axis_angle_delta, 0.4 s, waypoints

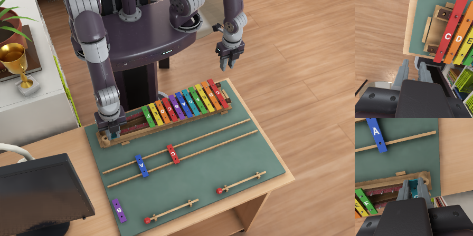R 365 -226 94, 0 -5 -100, -2 -100 5, 19. L 252 280 117, -1 0 -100, 0 -100 0, 25. Base. Camera 1063 -299 1189, -51 23 -83, 40 92 1

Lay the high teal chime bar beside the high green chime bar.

right position: -0.8 10.5 -0.4; rotation: 0.96 0.11 0.25 2.7; gripper: 0.0
left position: 0.0 0.0 0.0; rotation: -0.99 -0.13 -0.03 0.1
base: 0.0 0.0 0.0
